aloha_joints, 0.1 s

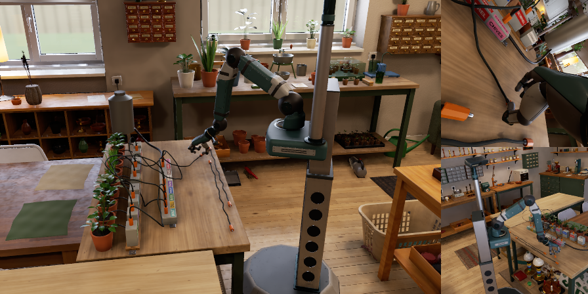R joints 16 51 122 -35 -23, 538 -134 18, 5 -26 -96, 100 5 4, 18, tips 17 24 106, 17 71 108, 7 43 74. Torso joints 715. Base. Camera -10 1789 909, 20 -90 -39, -98 -22 1
[0.274, 0.885, 2.131, -0.608, -0.403, 0.19, 0.017, 0.024, 0.106, 0.017, 0.071, 0.108, 0.007, 0.043, 0.074, 0.715, 0.000, 0.000, 0.000]

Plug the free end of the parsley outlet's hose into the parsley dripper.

[0.274, 0.896, 2.126, -0.612, -0.414, 0.17, 0.017, 0.026, 0.106, 0.017, 0.068, 0.108, 0.007, 0.043, 0.074, 0.715, 0.000, 0.000, 0.000]
